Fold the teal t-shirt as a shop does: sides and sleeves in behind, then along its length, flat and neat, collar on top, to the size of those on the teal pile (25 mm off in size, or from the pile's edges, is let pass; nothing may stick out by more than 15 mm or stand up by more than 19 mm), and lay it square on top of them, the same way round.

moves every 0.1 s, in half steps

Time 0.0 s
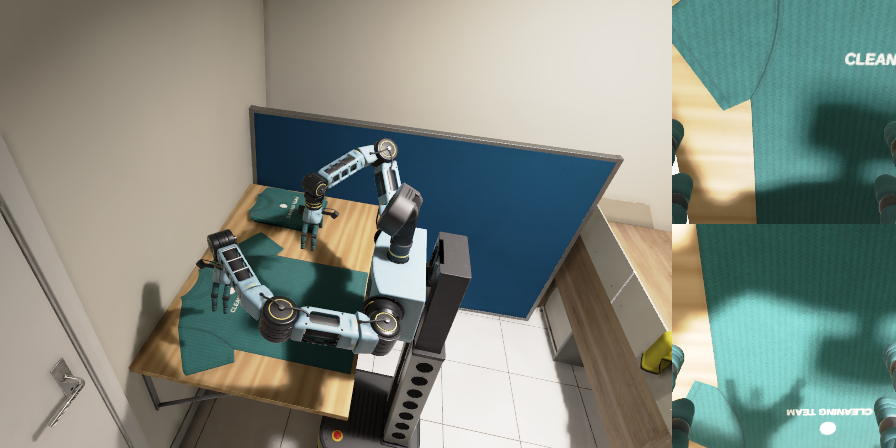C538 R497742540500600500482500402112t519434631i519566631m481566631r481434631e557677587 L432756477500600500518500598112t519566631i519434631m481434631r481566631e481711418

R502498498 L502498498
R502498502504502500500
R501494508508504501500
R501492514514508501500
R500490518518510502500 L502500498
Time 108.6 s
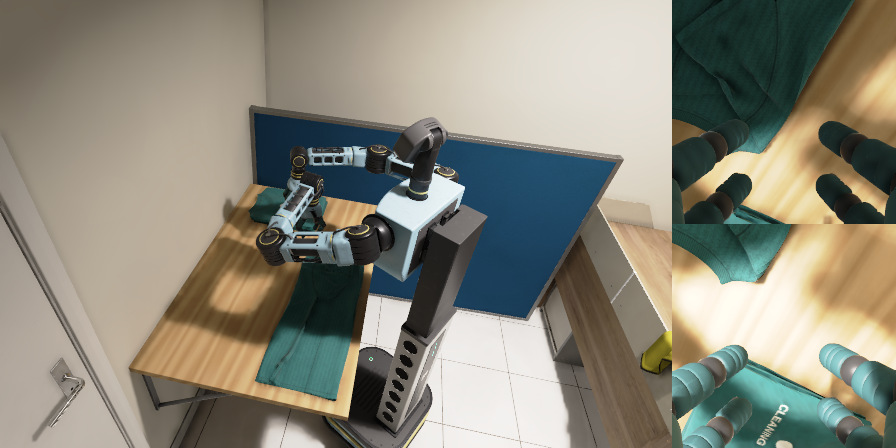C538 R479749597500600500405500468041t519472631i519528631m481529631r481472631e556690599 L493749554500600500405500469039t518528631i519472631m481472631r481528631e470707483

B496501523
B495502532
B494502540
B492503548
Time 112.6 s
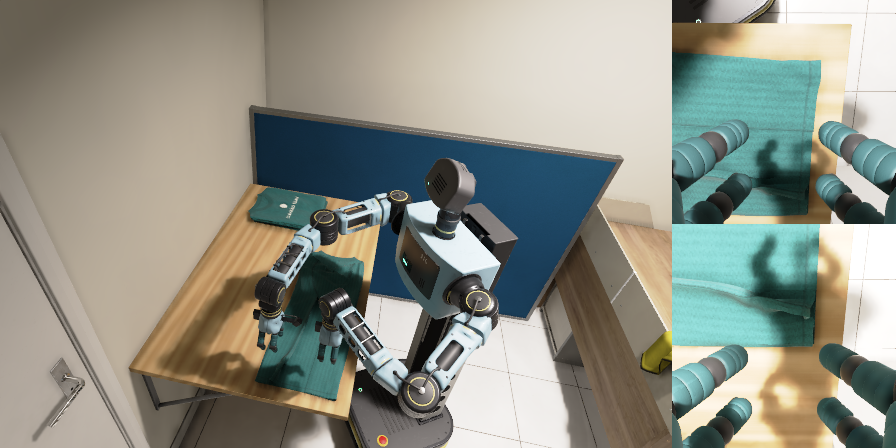C538 R472766441500600500483500402041t519472631i519528631m481529631r481472631e507706509 L516766433500600500482500402039t518528631i519472631m481472631r481528631e568723379

R502548504e502550496 L502548502e498550502
R502544502e502550496 L502546502e498550502
R502548502e502552496 L502548502e498550502
R502550502e502552496 L502548502e498550500
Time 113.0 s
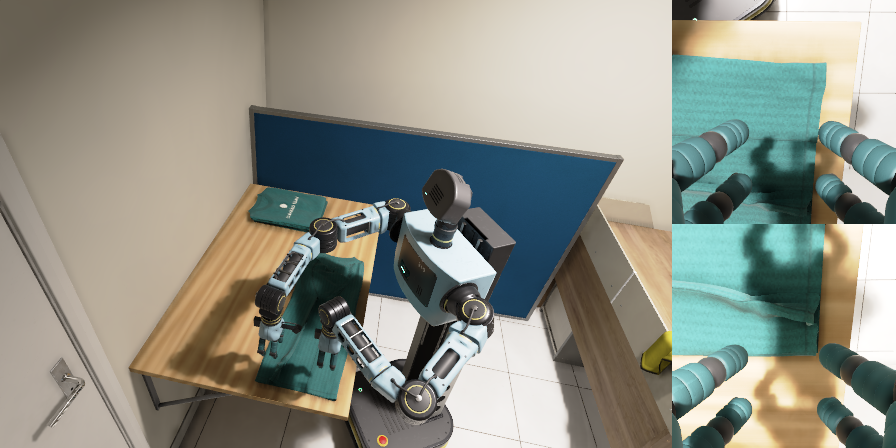C538 R472775441500600500483500402041t519472631i519528631m481529631r481472631e507714509 L516775433500600500482500402039t518528631i519472631m481472631r481528631e568731379

R502552502e502554496 L502550502e498552500
R502552502e502556496 L502552500e498556502
R504554502e502558496 L502554500e500558502
R504550502e502554496 L502552500e500554502
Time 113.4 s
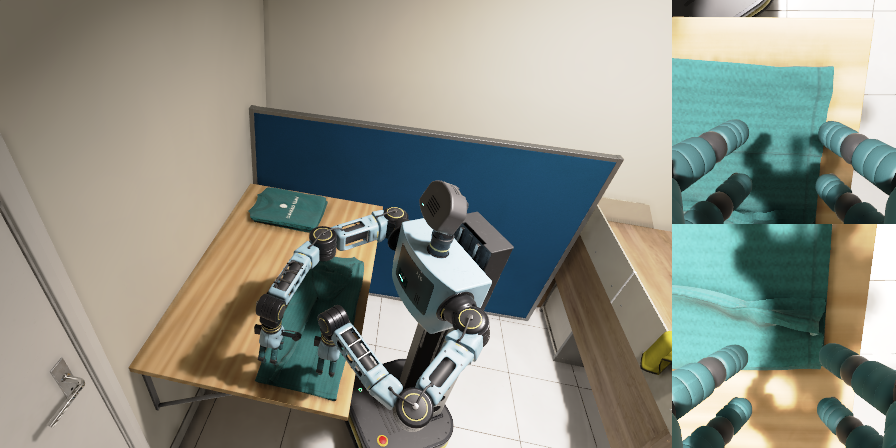C538 R472784441500600500483500402041t519472631i519528631m481529631r481472631e507724509 L517784433500600500482500402039t518528631i519472631m481472631r481528631e568741379

R502542502e502548496 L502542502e498546502
R502528502e500536496 L502528502e496536502
R502512502
hold
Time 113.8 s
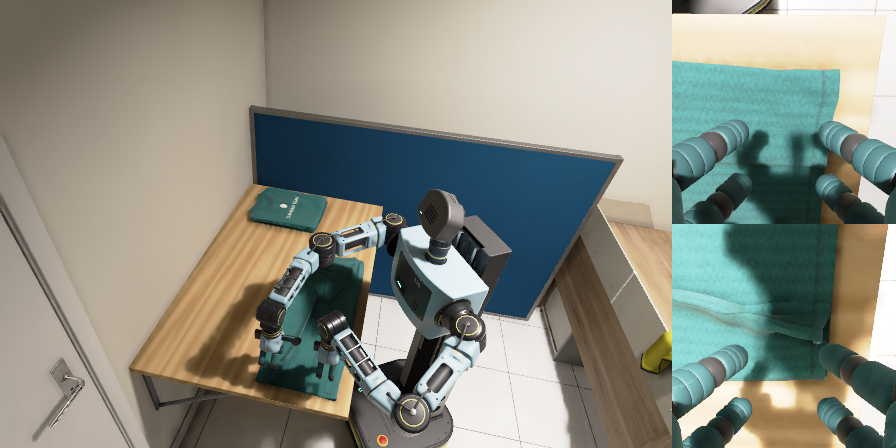C538 R472789441500600500483500402041t519472631i519528631m481529631r481472631e507730509 L516789433500600500482500402039t518528631i519472631m481472631r481528631e568747379

hold
hold
hold
R502502502500508500500t500509501i500490500m500491501r500510500
R502504502500518500500t500511501i500488500m500489501r500512500
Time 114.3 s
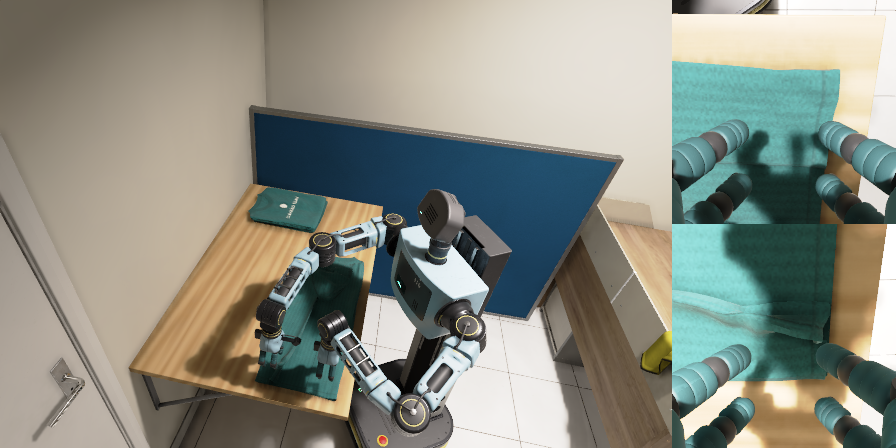C538 R472789441500600500480500402032t519476631i519524631m481525631r481476631e507730509 L517789433500600500482500402039t518528631i519472631m481472631r481528631e568747379

R500506500500526498500t500508500i500492500m500492500r500508500
R500508500500528498500t500509497i500486496m500486496r500514496
R500508500500530498500t500503500i500497500m500496500r500503500
R502508500500532500500t500509497i500487495m500487495r500513495
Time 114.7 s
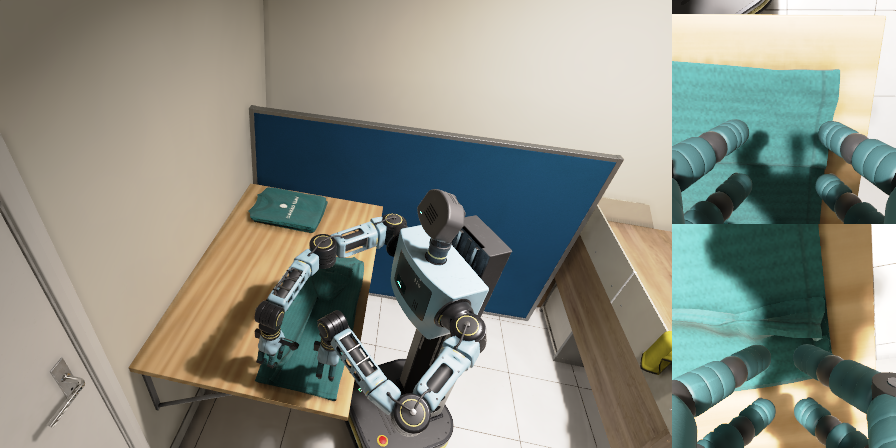C538 R472790441501600501464501407012t519485630i519513630m481514630r481487630e508731508 L517789433500600500482500402039t518528631i519472631m481472631r481528631e568747379

R500508500500534500500t500498501i500502501m500502501r500498501
R500508500498536500500t500498501i500504501r500496501
R500510500498538498500
R500510500500540498500
